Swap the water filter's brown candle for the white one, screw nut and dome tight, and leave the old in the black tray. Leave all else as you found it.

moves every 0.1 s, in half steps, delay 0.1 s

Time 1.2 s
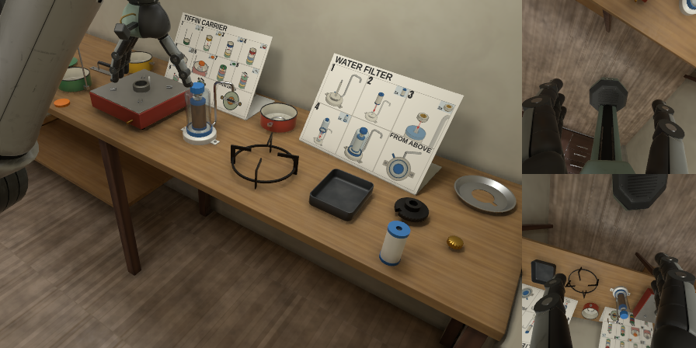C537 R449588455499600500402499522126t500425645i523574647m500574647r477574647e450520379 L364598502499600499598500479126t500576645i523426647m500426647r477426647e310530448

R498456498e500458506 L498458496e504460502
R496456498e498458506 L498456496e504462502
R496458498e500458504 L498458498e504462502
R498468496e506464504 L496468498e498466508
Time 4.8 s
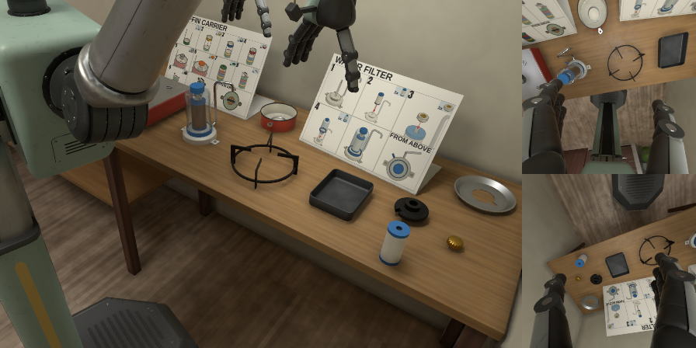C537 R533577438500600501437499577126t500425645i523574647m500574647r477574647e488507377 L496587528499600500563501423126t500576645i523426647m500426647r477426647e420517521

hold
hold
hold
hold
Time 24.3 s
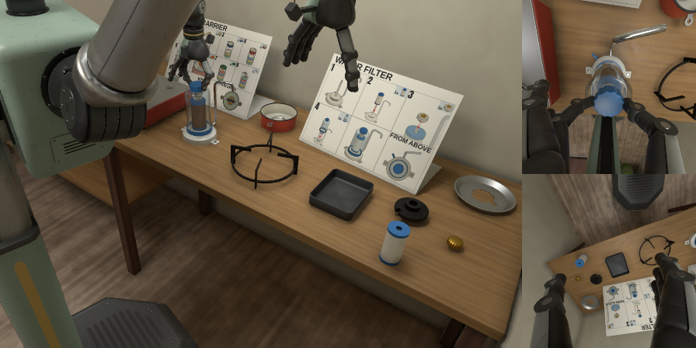C537 R533577439500600501437499577126t500425645i523574647m500574647r477574647e488508378 L457643555500600500589500455035t500527644i523413640m500474646r477412640e387547568

L498498498500380498500i500507504r500507504e502496498
L498498498498382498500r500507503
L498498498498382500500e502506502
L498496498498380498500e502496498
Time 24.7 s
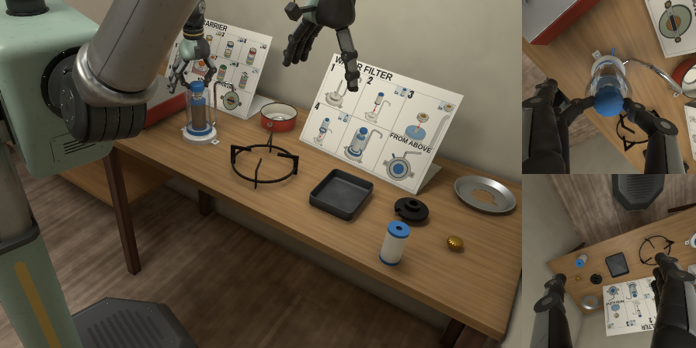C537 R533577439500600501437499577126t500425645i523574647m500574647r477574647e488508378 L457643555500600500586500551035t500527644i523421645m500474646r477422644e387548568

L498498498500380498500
L498498498500380498500e502508502
L498496498498380500500e504496498
L498498498498380500500e504494498
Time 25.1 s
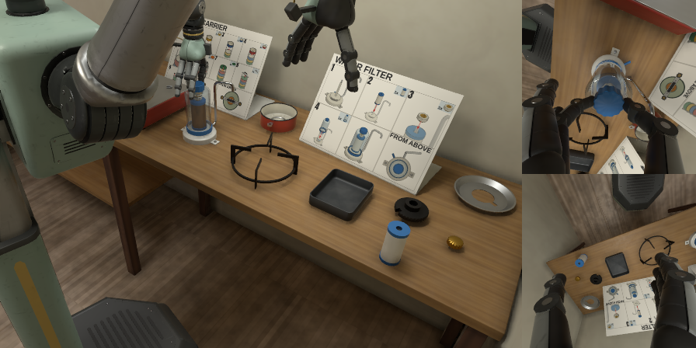C537 R533577439500600501437499577126t500425645i523574647m500574647r477574647e488508378 L457643555500600500525500597035t500527644i523421645m500474646r477422645e387548568

L498498498500382500500
L498496498500380498500e500502500
L498498500500380498500e502494496
L498498498500380500500
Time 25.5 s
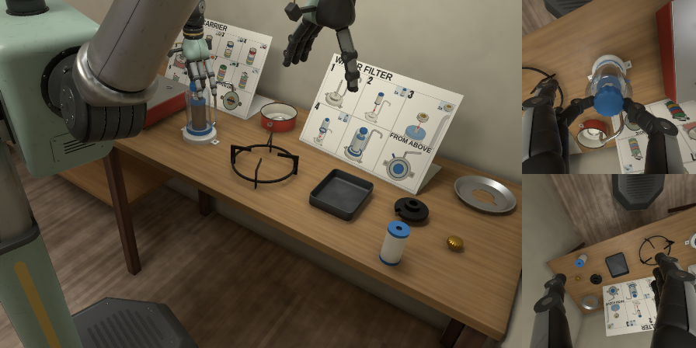C537 R533577439500600501437499577126t500425645i523574647m500574647r477574647e488508378 L457643555501600500432500573035t500527644i523421645m500474646r477422645e387548568

L500498498498380500500e504502500
L500498500498380498500e504496498
L498498500500390500500
L498498500500430500500
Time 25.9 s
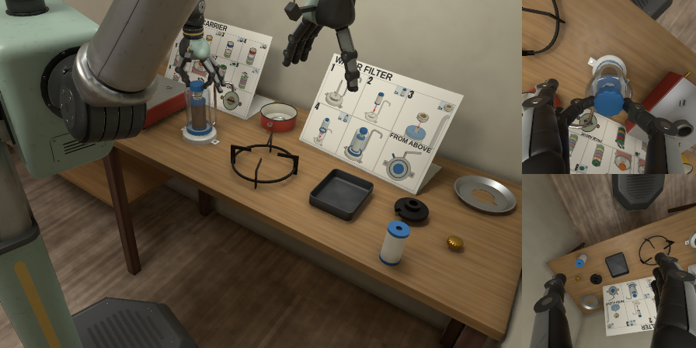C537 R533577439500600501437499577126t500425645i523574647m500574647r477574647e488508378 L457643555500600500400500505035t500527644i523421645m500474646r477422645e387548568

L498498500500474500500
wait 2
Lt500473489m500540481
Lt500490497m500515496
Lt500501500m500500501
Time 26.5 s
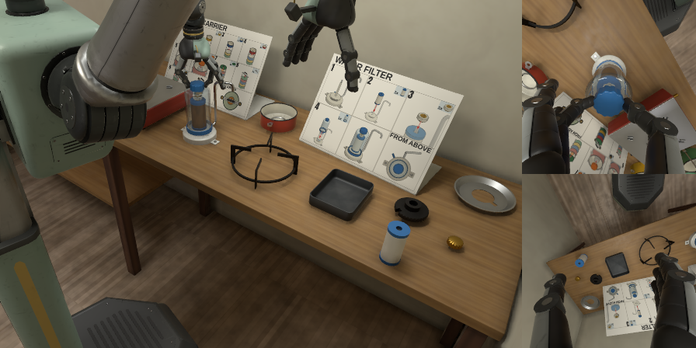C537 R533577439500600501437499577126t500425645i523574647m500574647r477574647e488508378 L457643555500600500401500484037t500528644i523421645m500473646r477422645e387549568

hold
Lm500500499
L498500500500510500500t500500499m500500499
L498500498500550500500t500502500i500497499m500498500r500497499e504488494
L498498498500594500500t500506500i500490495m500494500r500490495
L498496498502616500500t500507500i500485490m500494500r500486493
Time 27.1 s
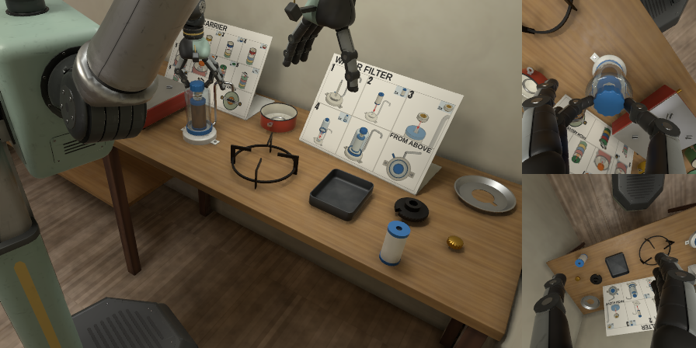C537 R533577439499600501437499577126t500425645i523574647m500574647r477574647e488508378 L457643555500600500400500510042t500531644i523419644m500471646r477421644e387547567

L498498498502618500500t500505500i500486491m500496500r500486492e506482492
L498500498502620500500t500502501r500488492
L500498498500618500500i500491493r500489492e507480490
L498498500500618500500i500494495
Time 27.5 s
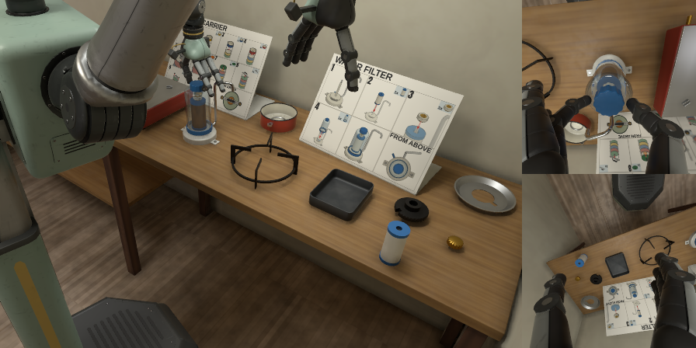C537 R533577439500600501437499577126t500425645i523574647m500574647r477574647e488508378 L457643555500600500436500577052t500536644i523404635m500466646r477406636e387544566

L498498500502618500500i500495496r500495496
L498500498502620500500e504502500
L498498498502620500500
L498498500502620500500e502506502
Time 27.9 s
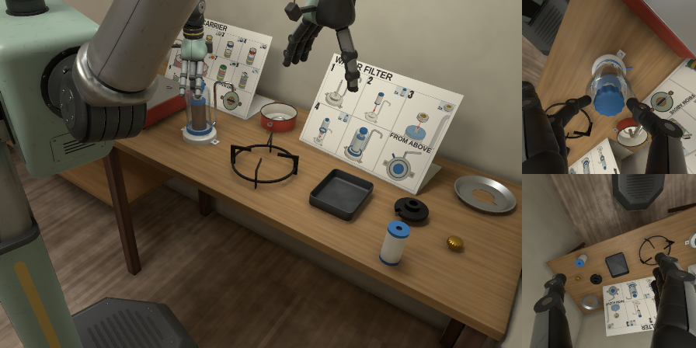C537 R533577439500600501437499577126t500425645i523574647m500574647r477574647e488508378 L457643555500600500519500598052t500536645i523398630m500466646r477398630e388541565

L498498500502620500500i500499499
L498498498502618500500
L498498498502618500500e504504502
L498498498502620500500
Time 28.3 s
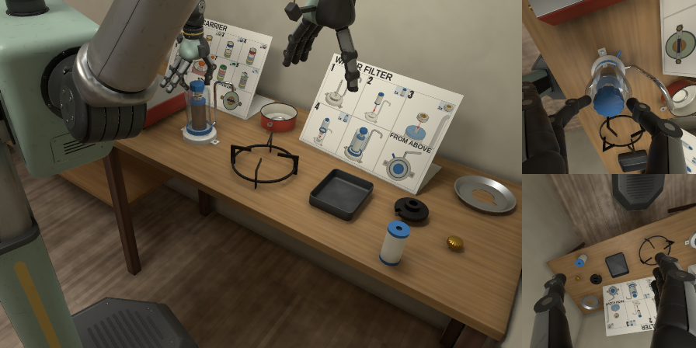C537 R533577439500600501437499577126t500425645i523574647m500574647r477574647e488507378 L457642555501600500593499537052t500536645i523399630m500466646r477397629e388541565

L498500500500618500500e502506502
L498498500502620500500
L498498498502618500500
L498498498502620500500e504504502
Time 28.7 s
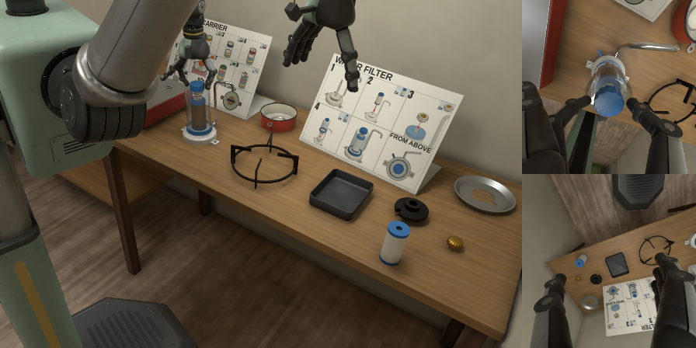C537 R533577439499600501437499577126t500425645i523574647m500574647r477574647e488508378 L457643555500600500592499461052t500536645i523399630m500466646r477397629e387542565

L498500498502618500500
L498500500502618500500
L498498500502612500500
L498498498500568500500
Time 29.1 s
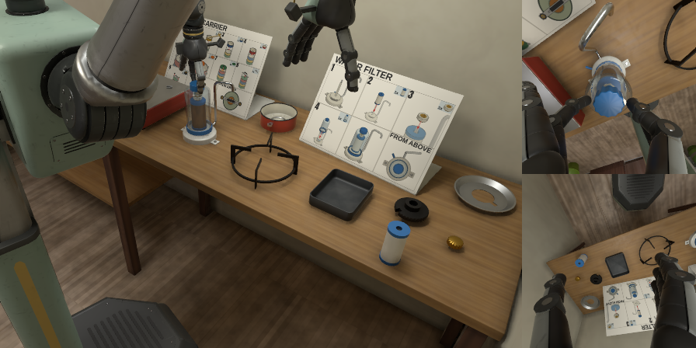C537 R533577439500600501437499577126t500425645i523574647m500574647r477574647e488507378 L457643555501600500527500404052t500536645i523399630m500466646r477397629e388540565

L498498498500524500500
hold
hold
Lt500498500m500501501
Lt500494500m500505501
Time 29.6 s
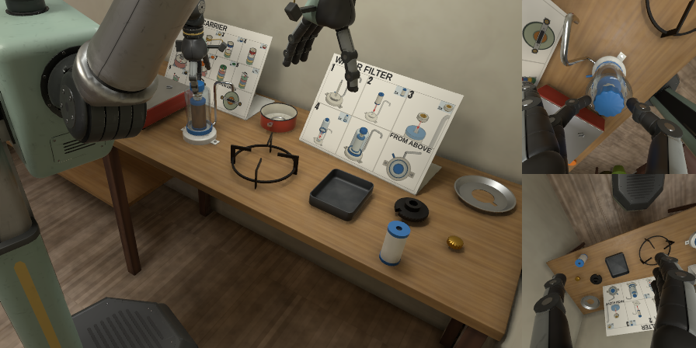C537 R533577439500600501437499577126t500425645i523574647m500574647r477574647e488507378 L457643555501600500497500400052t500535645i523399630m500466646r477397629e388539564

L496498498t500491500m500508500
Lt500495500
L496498500500498502500t500494500m500506500
L498498500500490502500t500494499i500499499m500509498
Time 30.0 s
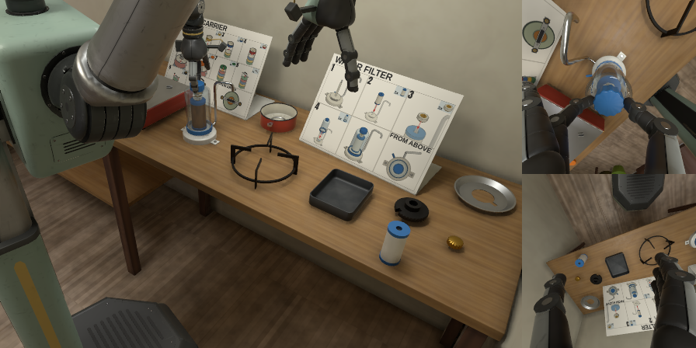C537 R533577439500600501437499577126t500425645i523574647m500574647r477574647e488507378 L456643555500600500497500400040t500530645i523399630m500471647r477397629e388539564

L498498500500450500500t500479493i500501501m500529489r500503502
L498498498500406498500t500467485i500504504m500545475r500506505
L498498498500386498500t500464482i500507506m500549470r500506505
L498498500498382500500t500463482i500508506m500550470r500506505
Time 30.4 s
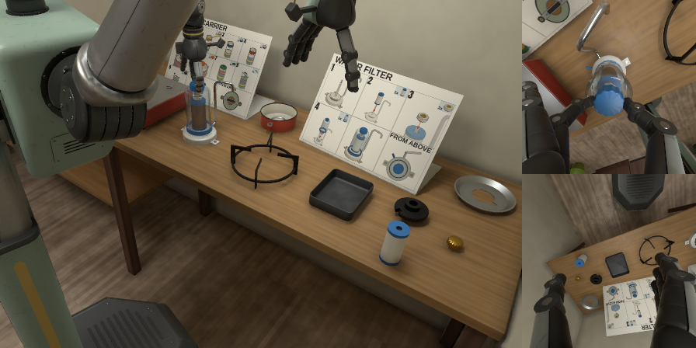C537 R533577439500600501437499577126t500425645i523574647m500574647r477574647e488507378 L456643555500600500543500410035t500527645i523402633m500474646r477401633e387542565

L498496500498380500500i500506505r500506505e502516506
L498496500500380500500i500506504r500507505
L498496500500378500500i500506504r500506504
L496496500500380498500
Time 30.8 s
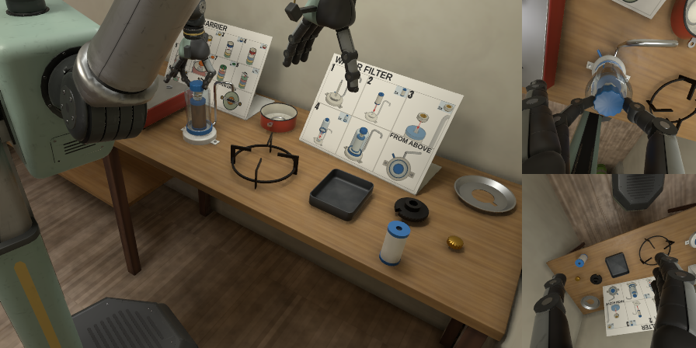C537 R533577439499600501437499577126t500425645i523574647m500574647r477574647e488508378 L457643555500600500597500477035t500527645i523410639m500474646r477409639e387546567

L496498500500382498500t500464483i500504502r500504502e500504502
L496496500498380498500r500504502e502492496
L496496500498380500500i500503501r500505503
L496496500500380500500i500504502r500505503e502506502
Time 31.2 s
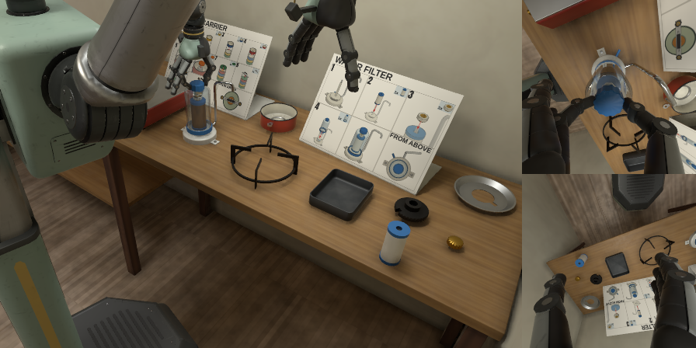C537 R533577439499600501437499577126t500425645i523574647m500574647r477574647e488508378 L457643555500600500579500561035t500527645i523415642m500474646r477414642e387547568

L496496500500380500500i500505502e504492496
L496496500500380498500i500505502r500502501
L496494498500380498500e500498500
L496492498500380500500i500503501e504490496
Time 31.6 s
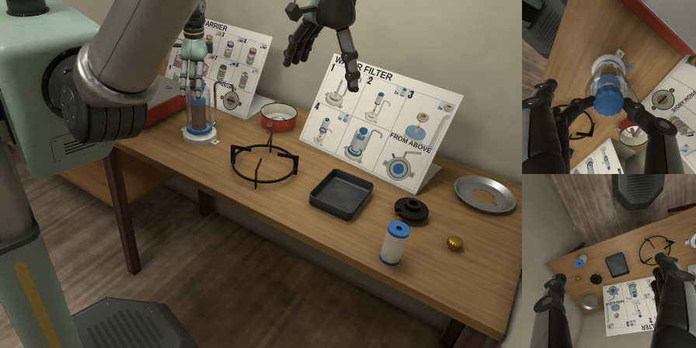C537 R533577439500600501437499577126t500425645i523574647m500574647r477574647e488508378 L457642555500600500490500599035t500527645i523421644m500474646r477419644e387547568

L496490498500380500500e506494496
L496488498500382500500e502494496
L496488498500380498500e502492496
L498488498500380498500e502498500
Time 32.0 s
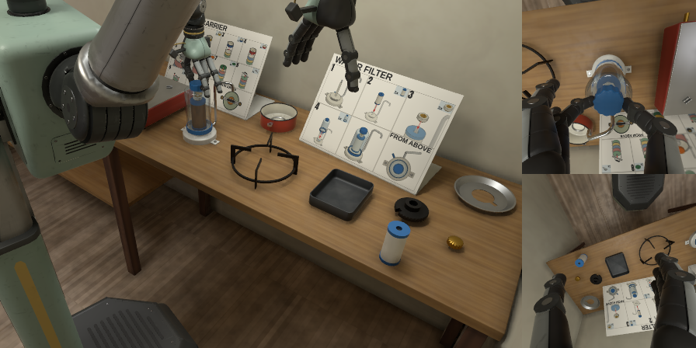C537 R533577439499600501437499577126t500425645i523574647m500574647r477574647e488508378 L457642555500600500423500563035t500527645i523423645m500474646r477419644e387547567

L498488498500382498500e506498498
L498492496500388500500e506494496
L498498498498430500500e506496496
L500498500500474500500
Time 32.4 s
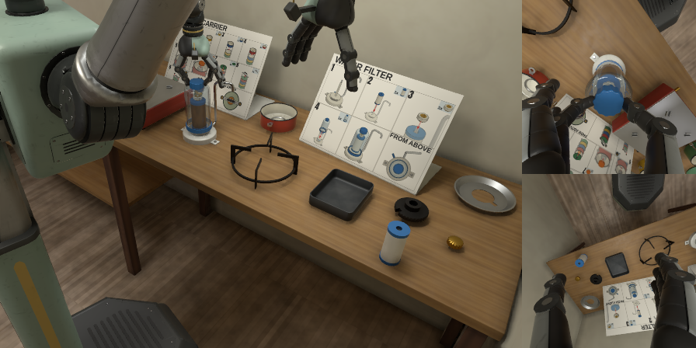C537 R533577439500600501437499577126t500425645i523574647m500574647r477574647e488508378 L456641555500600500401500486035t500527645i523423645m500474646r477419644e387546567

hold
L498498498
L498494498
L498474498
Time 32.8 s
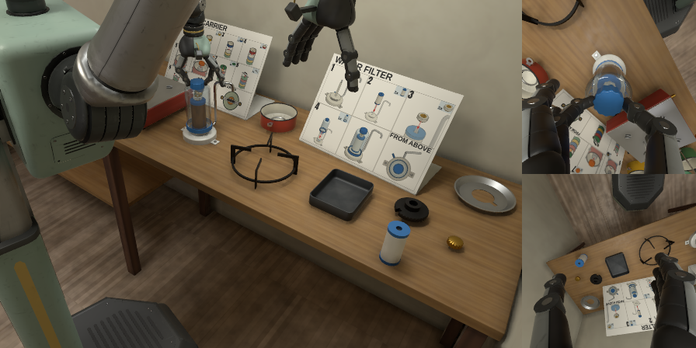C537 R533577439500600501437499577126t500425645i523574647m500574647r477574647e488508378 L457641555500600500402500481035t500527645i523423645m500474646r477419644e387545567

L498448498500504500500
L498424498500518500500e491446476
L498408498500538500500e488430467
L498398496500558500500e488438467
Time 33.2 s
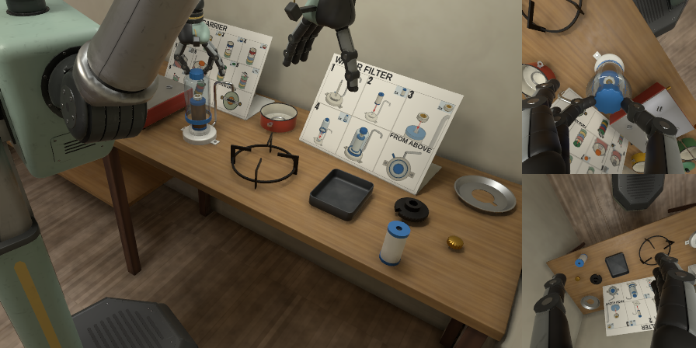C537 R533577439500600500437499577126t500425645i523574647m500574647r477574647e488508378 L457629555500600500400500490035t500526644i523423645m500474646r477419644e385539565

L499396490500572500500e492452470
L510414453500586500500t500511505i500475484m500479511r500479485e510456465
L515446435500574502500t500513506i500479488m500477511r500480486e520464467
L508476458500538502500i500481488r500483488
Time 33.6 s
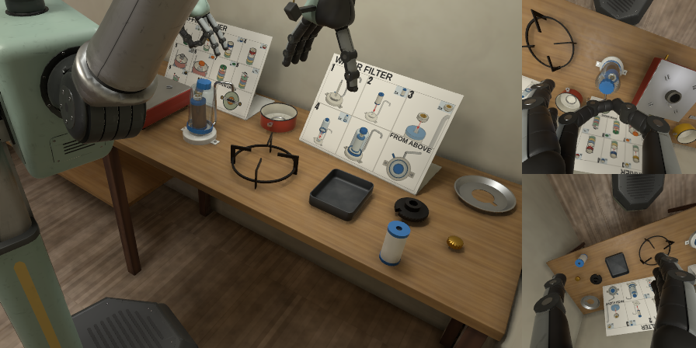C537 R533577439500600500437499577126t500425645i523574647m500574647r477574647e488508378 L458609549501600500411501545001t500513641i523410638m500495640r477409638e383528558

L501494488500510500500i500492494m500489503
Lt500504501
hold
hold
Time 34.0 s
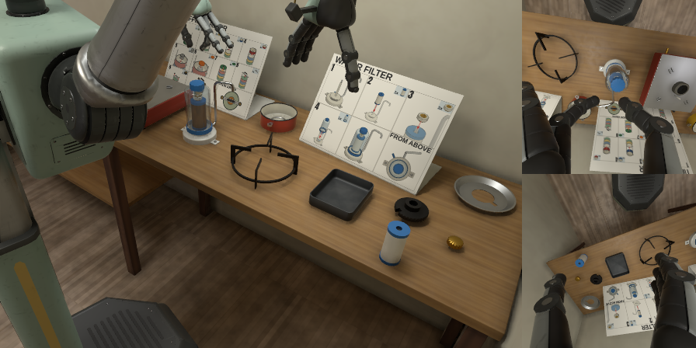C537 R533577439499600501437499577126t500425645i523574647m500574647r477574647e488508378 L459608546500600500415500553028t500524645i523398629m500478646r477397629e385525555

hold
L493508514500508500500e498498498
L490520531500518500500t500504500m500496500e492502502
L486538541500526500500t500507500m500492500e493514512
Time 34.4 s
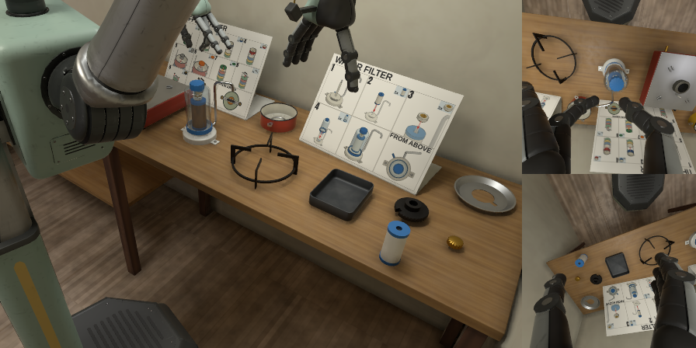C537 R533577438499600501437499577126t500425645i523574647m500574647r477574647e488508378 L458609548500600500418500557029t500524645i523397629m500478646r477397629e384525555

L486556541500532500500t500510500m500490500e497524520
L491572526500536500500t500510500m500490500
L494582508502536500500
L498578498502534500500
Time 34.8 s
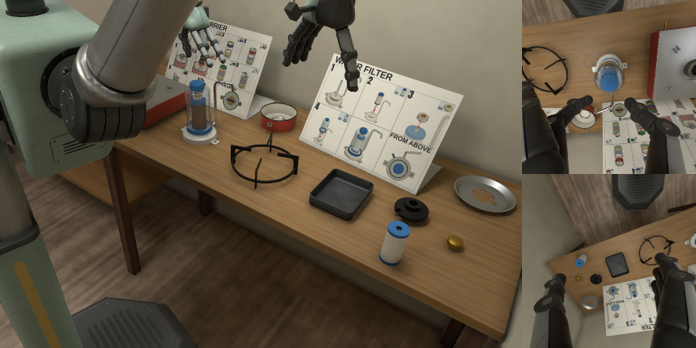C537 R533577439500600501437499577126t500425645i523574647m500574647r477574647e488508378 L456623555500600499434500575049t500534645i523397629m500467646r477397629e383529559

L500568498502530498500
L498558498500520498500
L496548498500510500500t500501500
L498534500e511528513
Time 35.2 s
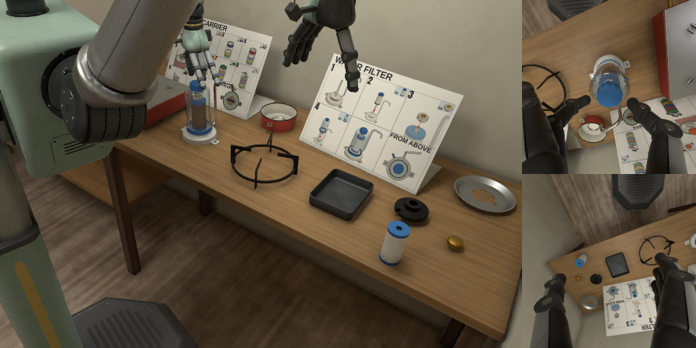C537 R533577439500600501437499577126t500425645i523574647m500574647r477574647e488508378 L456638555500600500449500586054t500536645i523397629m500465646r477397629e387537563

L498526500e507528514
L498514500
hold
hold
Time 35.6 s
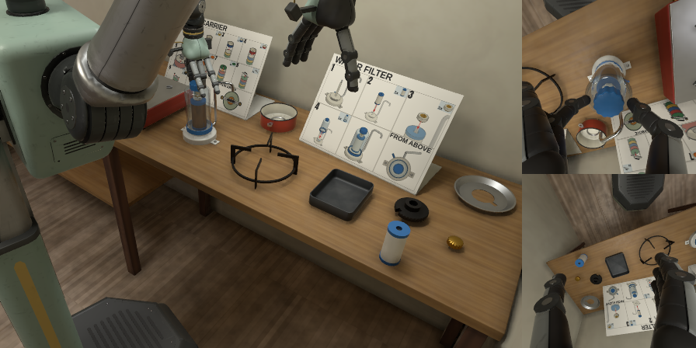C537 R533577439500600501437499577126t500425645i523574647m500574647r477574647e488508378 L456642555500600500449500586054t500537645i523397629m500465646r477397629e388541565

hold
hold
Lt500496500m500503500
L500498500500500498500t500493500m500507500
Lt500490500m500510500
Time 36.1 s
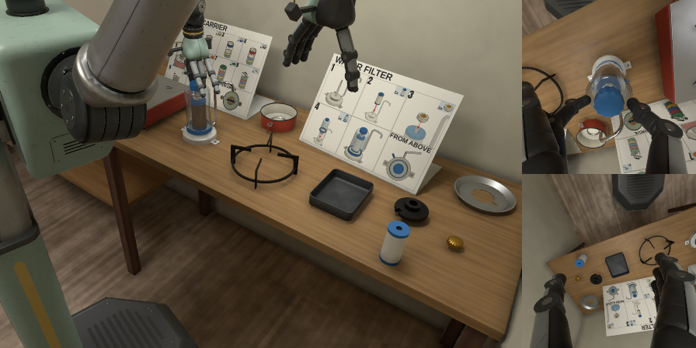C537 R533577439500600501437499577126t500425645i523574647m500574647r477574647e488508378 L457642555500600500449500586049t500534645i523397629m500467646r477397629e387541565

Lt500499500m500504500
Lt500490497i500501501m500514496r500502502
L498498498500492500500t500477492i500504503m500532487r500504504
L498494498500456500500t500465485i500507506m500547474r500506505
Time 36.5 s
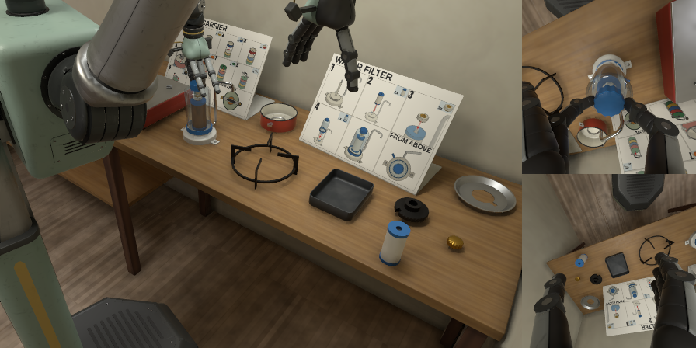C537 R533577439500600501437499577126t500425645i523574647m500574647r477574647e488508378 L457642555501600500449500586038t500529645i523398630m500474646r477398630e387541565

L498490498500418500500t500465484i500506505m500548472r500507506
L498490498498398500500t500464483i500506505m500548471r500506505e500512506
L502490502500400498500i500506505r500506505e500510504
L504490508502434498500i500506504m500549471r500506504e500506502
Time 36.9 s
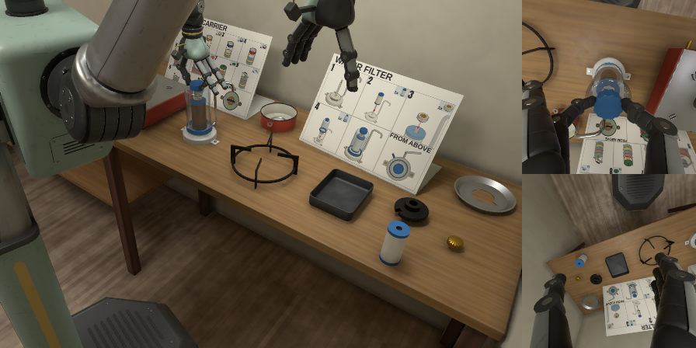C537 R533577438500600501437499577126t500425645i523574647m500574647r477574647e488508378 L456642553499600499410500544032t500525644i523405636m500475646r477405636e387543566

L507490514502472498500t500468485
L500498504t500472487i500504503m500544475r500504502
Lt500477491i500506503m500537482r500505503
L496492496t500473488i500504503m500543477r500506503
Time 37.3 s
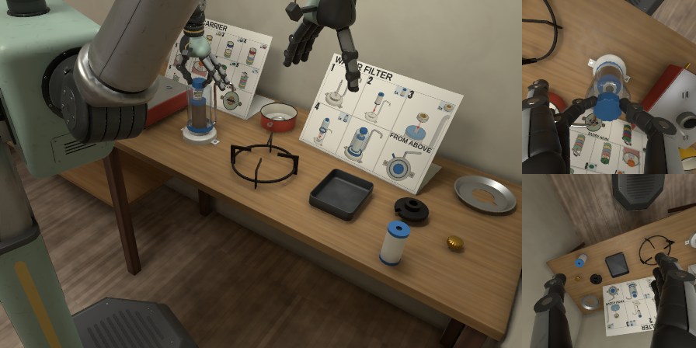C537 R533577439499600500437499577126t500425645i523574647m500574647r477574647e488508378 L457641555500600500403500525029t500523643i523411640m500476645r477412640e387544566

L496472496t500469485i500502501m500547472r500506503
L498450498500502498500i500502501
L498426498500514500500t500468485i500498499m500547471r500504502
L498410498500530500500m500547472r500504502e490440470
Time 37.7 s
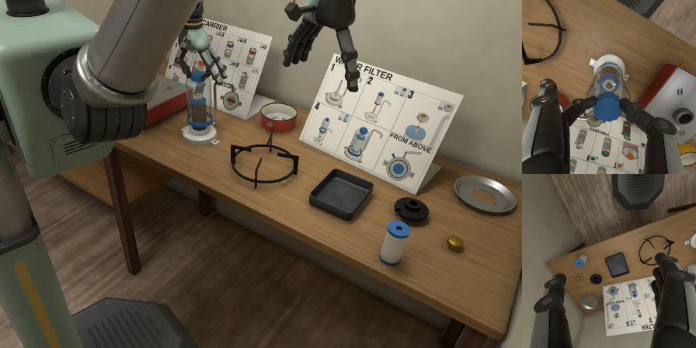C537 R533577439500600501437499577126t500425645i523574647m500574647r477574647e488508378 L457634555501600500404501527029t500523643i523418644m500477645r477418643e385542566

L498398498502546500500e490424458
L499396490502558500500e492432456
L509410451500570500500t500470486m500546473r500502500e508444456
L519436411500576502500e526452457
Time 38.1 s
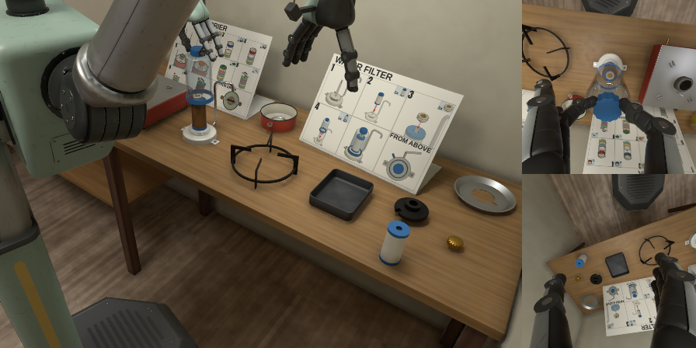C537 R533577439500600501437499577126t500425645i523574647m500574647r477574647e488508378 L457611551501600500425501566029t500523643i523413641m500476645r477422645e382525556

L526464384502580502500e540462458
L529490374502580500500m500545474e550474459
L528526378500580500500e558490467
L524556391500580500500e569512480
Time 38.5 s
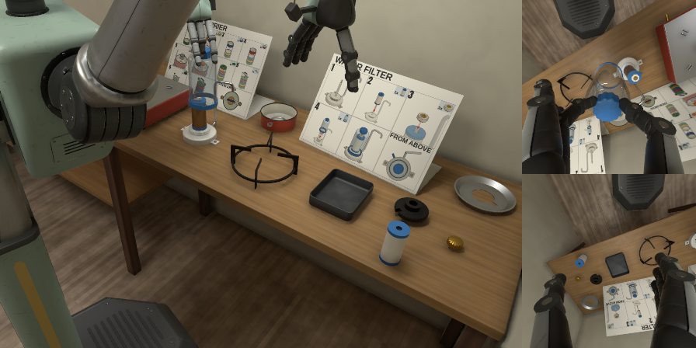C537 R533577439499600501437499577126t500425645i523574647m500574647r477574647e488508378 L463607528500600501468499595029t500523643i523413641m500476645r477423645e389520549

L518590417500580500500
L513610445500578500500
L506614470498572500500
L501606488498564498500
